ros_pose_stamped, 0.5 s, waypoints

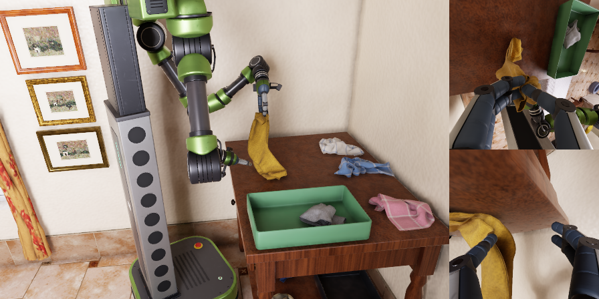R 319 -64 824, 69 46 -56, -55 84 0, 89, tips 0 -54 145, 12 52 147, -12 53 146. L 442 -90 1034, -18 -38 -91, -39 -82 42, 0, tips 0 5 140, 12 -7 144, -12 -7 144. Base. Camera -327 -1252 1542, 39 81 -43, 89 -46 -5
right_pose: {position: {x: 0.3186, y: -0.0637, z: 0.8235}, orientation: {x: -0.253, y: 0.845, z: 0.135, w: 0.451}}
right_gripper: {position: 0.0893}
right_thumb: {thumb_x: 0.0000, thumb_y: -0.0538, thumb_z: 0.1454}
right_index: {index_x: 0.0115, index_y: 0.0524, index_z: 0.1469}
right_middle: {middle_x: -0.0115, middle_y: 0.0528, middle_z: 0.1464}
left_pose: {position: {x: 0.4415, y: -0.0902, z: 1.0340}, orientation: {x: 0.952, y: -0.215, z: -0.048, w: 0.212}}
left_gripper: {position: 0.0000}
left_thumb: {thumb_x: 0.0000, thumb_y: 0.0045, thumb_z: 0.1403}
left_index: {index_x: 0.0115, index_y: -0.0069, index_z: 0.1439}
left_middle: {middle_x: -0.0115, middle_y: -0.0071, middle_z: 0.1438}
base: {forward: 0.0000, left: 0.0000, turn_left: 0.000}

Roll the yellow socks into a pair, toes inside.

right_pose: {position: {x: 0.3186, y: -0.0636, z: 0.8236}, orientation: {x: -0.253, y: 0.845, z: 0.135, w: 0.451}}
right_gripper: {position: 0.0891}
right_thumb: {thumb_x: 0.0000, thumb_y: -0.0540, thumb_z: 0.1461}
right_index: {index_x: 0.0115, index_y: 0.0527, index_z: 0.1469}
right_middle: {middle_x: -0.0115, middle_y: 0.0526, middle_z: 0.1471}
left_pose: {position: {x: 0.4633, y: -0.0361, z: 0.9783}, orientation: {x: 0.960, y: -0.216, z: -0.039, w: 0.171}}
left_thumb: {thumb_x: 0.0000, thumb_y: -0.0151, thumb_z: 0.1284}
left_index: {index_x: 0.0115, index_y: 0.0110, index_z: 0.1346}
left_middle: {middle_x: -0.0115, middle_y: 0.0107, middle_z: 0.1347}
